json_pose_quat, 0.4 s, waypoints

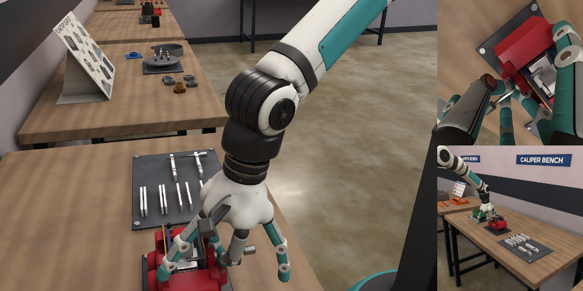R 761 -275 78, 15 -14 -98, -67 -74 0, 0, tips 0 -2 141, 89 -29 145, -1 4 141, -11 1 143, -89 -29 145. Base. Camera 1119 1 499, -70 -55 -45, -61 79 -1
{"arm": {"position": [0.761, -0.275, 0.078], "rotation": [0.039, 0.928, -0.358, 0.094], "gripper": 0.000, "thumb": [0.000, -0.002, 0.141], "index": [0.089, -0.029, 0.145], "middle": [-0.001, 0.004, 0.141], "ring": [-0.011, 0.001, 0.143], "little": [-0.089, -0.029, 0.145]}, "base": [0.000, 0.000, 0.000]}

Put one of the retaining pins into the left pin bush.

{"arm": {"position": [0.768, -0.280, 0.086], "rotation": [0.037, 0.928, -0.357, 0.100], "gripper": 0.009, "thumb": [0.000, 0.013, 0.130], "index": [0.090, -0.029, 0.145], "middle": [-0.007, -0.008, 0.132], "ring": [0.004, -0.010, 0.131]}}
